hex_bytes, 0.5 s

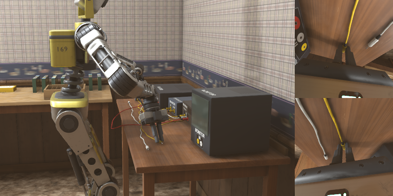R 47 473 1444, 21 90 -38, 90 -3 44, 11. L -67 470 2286, -6 95 32, -97 3 -26, 11. Base. Camera 489, 0 20 98, 100 1 0

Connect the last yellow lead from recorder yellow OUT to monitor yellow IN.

74F8136FC7687F165EFF2B3F8114A190E8109E3FF2800800800
